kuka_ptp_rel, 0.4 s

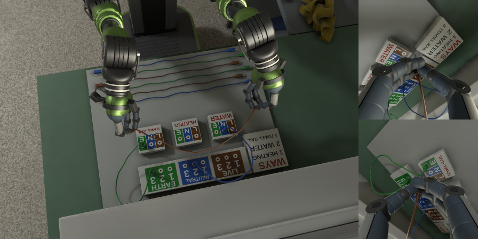R joints -8 20 108 158 75 36, 670 -180 178, 34 6 -94, -84 48 -27, 0, tips 0 -8 144, 12 -1 142, -12 11 146. L joints -6 20 108 156 76 37, 670 205 178, 34 -4 -94, 80 54 26, 0, tips 0 7 144, 12 1 142, -12 -11 147. Torso joints 547. Base. Camera 899 -114 992, -27 9 -96, 20 98 4

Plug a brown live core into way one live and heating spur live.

R: PTP_REL {A1 -2.42, A2 -0.58, A3 -2.11, A4 -1.39, A5 -5.70, A6 18.21}
L: PTP_REL {A1 -0.68, A2 1.04, A3 -3.81, A4 -4.00, A5 -5.62, A6 20.37}
